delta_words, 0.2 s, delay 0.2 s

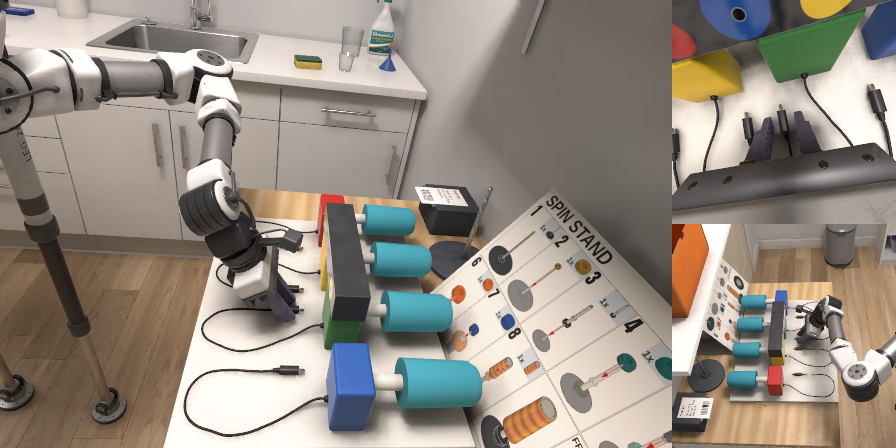R -16 519 493, 53 85 4, 7 0 -100, 30. Camera 553, 7 57 82, 99 -13 0

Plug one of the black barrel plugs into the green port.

R right 0 tipaway 0 close 29
